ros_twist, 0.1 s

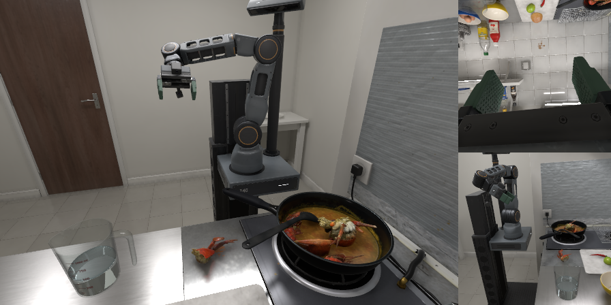R 150 -265 401, 80 1 -60, -8 99 -9, 94. Camera 913 -265 503, -90 20 -39, 22 97 -2

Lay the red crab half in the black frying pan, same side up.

twist: {linear: {x: 0.092, y: 0.013, z: -0.088}, angular: {x: -0.25, y: 0.35, z: 0.39}}
gripper: {position: 0.094}
